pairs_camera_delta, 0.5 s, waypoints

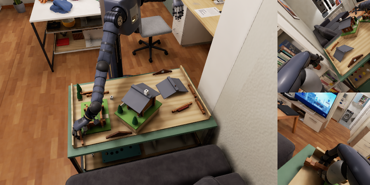R -362 277 1238, -8 84 54, -91 16 -38, 7, tips 15 36 124, 24 58 125, 6 58 125, -10 40 61, -21 40 55. L 291 -608 1581, 3 84 54, -8 -54 84, 96, tips 15 12 123, 21 -106 124, 4 -106 125, -13 -107 122, -28 -104 102. Base. Camera 1144, -1 -67 -74

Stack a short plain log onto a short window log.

R: position x=+24 y=-48 z=-30 rotation rx=+1.2 ry=-12.7 rz=-15.2 grip=-7 thumb thumb_x=+2 thumb_y=+15 thumb_z=-5 index index_x=-1 index_y=-7 index_z=-2 middle middle_x=+0 middle_y=-7 middle_z=-3 ring ring_x=+0 ring_y=+1 ring_z=-4 little little_x=+0 little_y=+1 little_z=-3 | L: position x=+0 y=-1 z=+1 rotation rx=+0.1 ry=-0.4 rz=-0.6 | base forward=+0 left=+0 turn_left=+0.0
